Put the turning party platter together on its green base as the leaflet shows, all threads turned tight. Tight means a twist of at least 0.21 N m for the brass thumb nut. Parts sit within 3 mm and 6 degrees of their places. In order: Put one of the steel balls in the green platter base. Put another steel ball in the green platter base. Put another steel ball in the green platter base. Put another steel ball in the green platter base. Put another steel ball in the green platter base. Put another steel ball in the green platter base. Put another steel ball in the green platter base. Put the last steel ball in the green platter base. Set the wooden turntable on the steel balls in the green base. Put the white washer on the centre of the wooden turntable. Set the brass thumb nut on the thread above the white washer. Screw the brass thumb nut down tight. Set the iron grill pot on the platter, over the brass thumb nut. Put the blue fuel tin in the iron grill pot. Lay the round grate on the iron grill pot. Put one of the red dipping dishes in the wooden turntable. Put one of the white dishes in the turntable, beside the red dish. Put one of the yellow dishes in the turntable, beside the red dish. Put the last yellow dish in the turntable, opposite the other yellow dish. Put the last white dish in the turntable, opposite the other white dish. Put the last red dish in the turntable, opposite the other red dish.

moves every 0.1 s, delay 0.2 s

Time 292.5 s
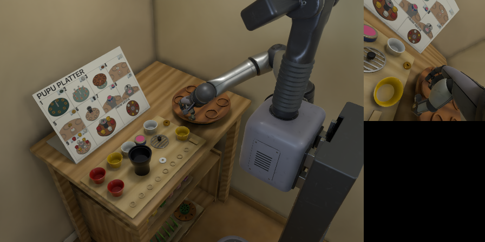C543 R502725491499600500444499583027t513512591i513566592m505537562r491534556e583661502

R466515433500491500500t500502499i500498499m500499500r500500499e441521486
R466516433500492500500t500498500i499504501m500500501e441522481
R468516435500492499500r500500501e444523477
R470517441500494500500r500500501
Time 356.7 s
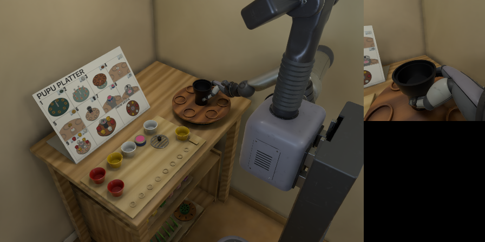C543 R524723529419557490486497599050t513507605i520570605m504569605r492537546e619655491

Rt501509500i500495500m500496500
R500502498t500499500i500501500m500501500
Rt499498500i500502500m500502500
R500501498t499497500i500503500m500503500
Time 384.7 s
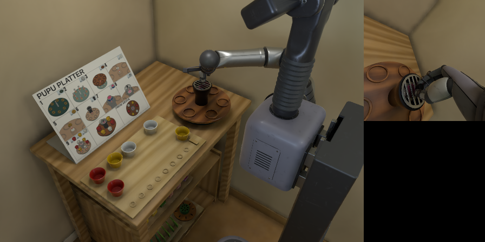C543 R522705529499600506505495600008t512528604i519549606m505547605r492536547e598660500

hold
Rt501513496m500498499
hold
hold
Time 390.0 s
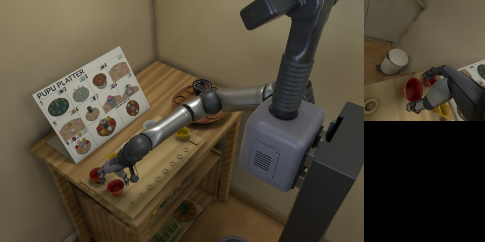C543 R443729418500600500401500512068t513499604i520580605m505579605r492534555e525679463

R501518500t500506500i500495500
R501516500t500505500i500495500m501495500
R500510499t500505500i500495500m501495500
Rt500505500i500495500m500495500
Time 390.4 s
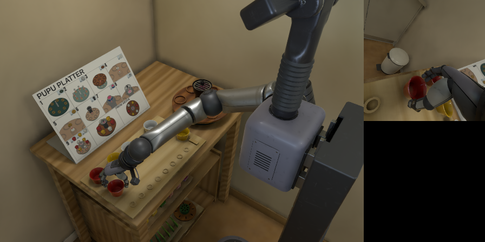C543 R443733418500600500401500512056t513505604i520574605m505573605r492534555e525680463

Rt499500500i500495500m500495500
R501501500t500504500i500499500m500499500
Rt501509500i500497500m500498500r500500498
Rt501514500i500496500m500497500
Rr500500497
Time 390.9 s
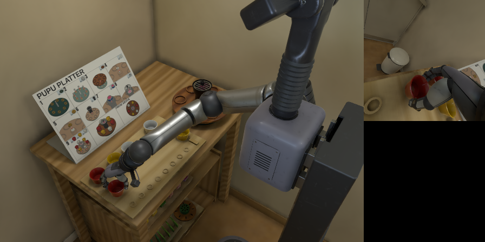C543 R443735418500600500401500512051t512506604i520570605m505570605r492534555e525681462

Rt501512499i499493500m500494499
Rm500493499r500500498
Rr500500498
Rm500494499r500500498
hold
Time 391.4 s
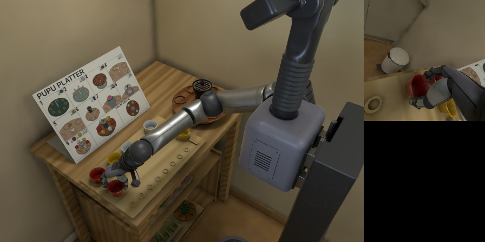C543 R444735418500600500401500512049t513509605i520570606m505569605r492534551e526681462

R500498499r500500498
R500488500
R501475501e499492506
R505459507500502500500t500512499r500501498e501486514
R511448514500504500500e505482522
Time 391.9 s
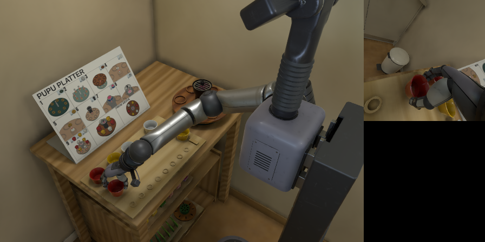C543 R443732418500600500401500512049t513509605i520570606m505569605r492534549e525680463

R522450529500506500500e514483534
R531459543500507500500e525485544
R539471554500507500500r499501500e536490549
R543478560500508500500e544492550
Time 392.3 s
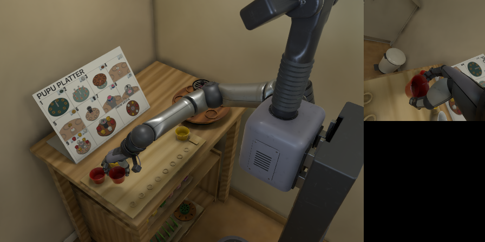C543 R448718425500600500401500517049t513509605i520570606m505569605r492535547e529675472

R545482562500508500500e549492547
R546483562500509499500e553491544
R546484562500509499500e556491539
R546484562500509499500
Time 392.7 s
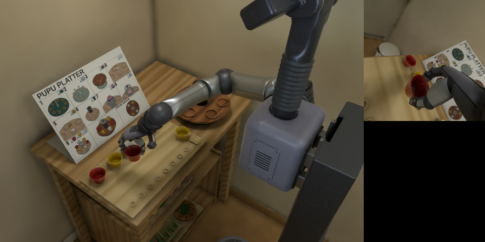C543 R462712444499600500403499525049t513509605i520570606m505569605r491536547e543673487

R545485562501509500500
R545485562501510500500e562485526
R545485562500510500500e563485520
R545485561500510499500e562484515
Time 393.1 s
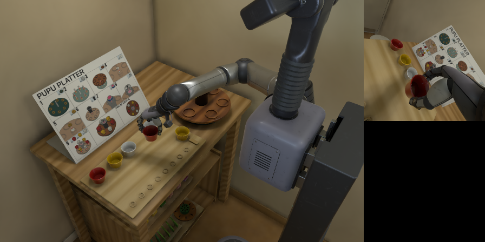C543 R478707466499600500407499536049t513509605i520570606m505569605r491536547e561669497

R545485561500510499500e563482511
R545484561500510499500e562481506
R544484562500510500500
R544484562500510500500
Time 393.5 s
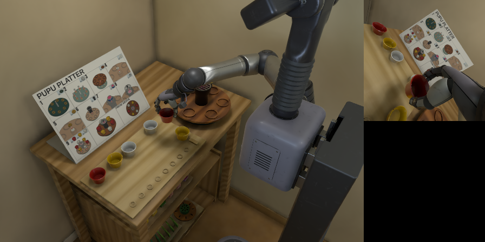C543 R492702485500600500411500546048t513509605i520570606m505569605r491536547e581663501

R544484562501510500500
R545484562501510500500
R545484562501510500500
R545484562500509500500
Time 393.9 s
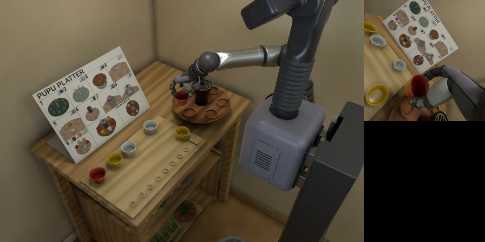C543 R504698502500600500416500554048t513509605i520570606m505569605r491536547e599657500

R545484562500509500500
R545485562500509499500
R544484562500509499500
R544486561500509500500
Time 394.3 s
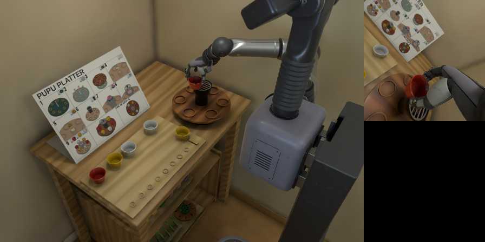C543 R519693524500600500422500563048t513509605i520570606m505569605r491536547e611652496

R541498558501508500500
R538513552501508500500
R529536540501508500500
R520554528500507500500
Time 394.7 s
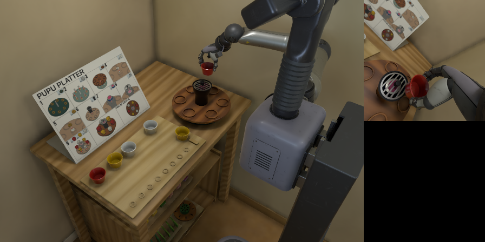C543 R532693542500600500428500569048t513509605i520570606m505569605r491536547e616650493

R512565516
R506567508
R503558503
R501545500
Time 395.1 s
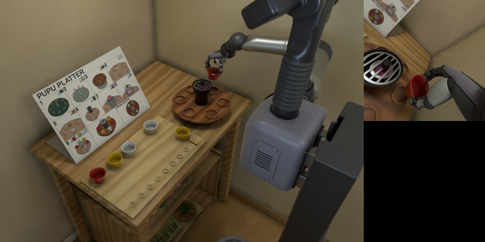C543 R536710547500600499431500573048t513509605i520570606m505569605r491536547e616652493

R501528499
hold
hold
hold
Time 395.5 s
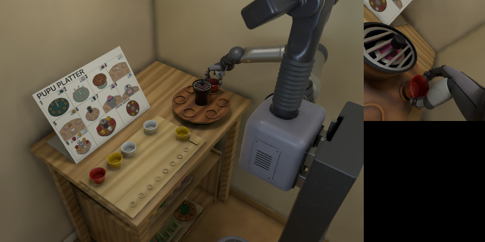C543 R537722548500600500432500573048t513509605i520570606m505569605r491536547e614654494

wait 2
R499499499
hold
R498499499
hold
R498498499
hold
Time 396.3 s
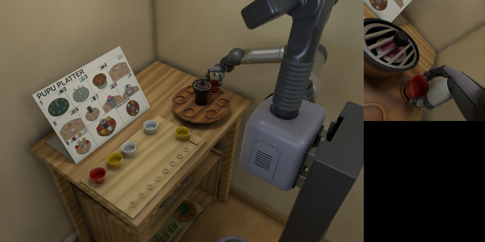C543 R536722548500600500431500573048t513509605i520570606m505569605r491536547e614654494

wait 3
R500500499
hold
R500501499
R500503499
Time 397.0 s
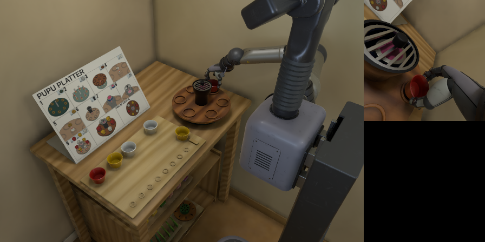C543 R536722548500600500431500573048t513509605i520570606m505569605r491536547e613654494

R500504499
R500505499
R500505499
R500505499
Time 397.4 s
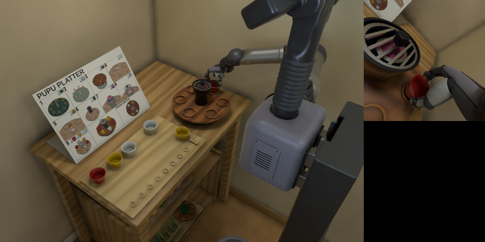C543 R536723548500600500431500573048t513509605i520570606m505569605r491536547e613654495

R500504499
hold
R499501499
hold
